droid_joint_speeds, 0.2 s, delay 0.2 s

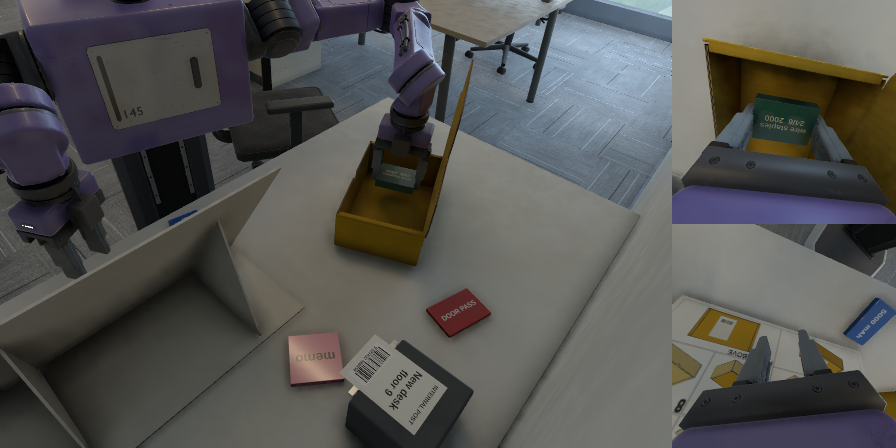R joints 135 59 56 130 -40 -97 47, 379 -201 122, 0 0 -100, -71 71 0, 40. L joints 146 89 35 127 -53 -109 23, 385 355 60, -1 0 -100, 77 64 -1, 75. Torso joints 649. Base. Camera 890 -142 596, -59 41 -70, 53 84 5

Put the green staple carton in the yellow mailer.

[0.00, -0.01, 0.00, -0.01, 0.00, 0.00, 0.00, 0.57, -0.04, -0.04, -0.04, -0.03, -0.07, 0.11, -0.05, 0.31, 0.000, 0.000, 0.000, 0.00]
